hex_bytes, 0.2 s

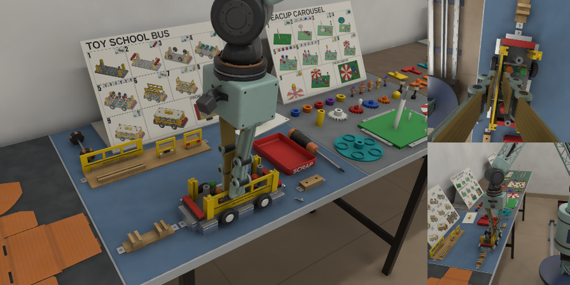R 48 485 609, 0 100 -1, -53 0 85, 15. Base. Camera 579, 1 54 84, 100 -2 0

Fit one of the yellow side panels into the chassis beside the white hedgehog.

800800800800800800E8E800800800
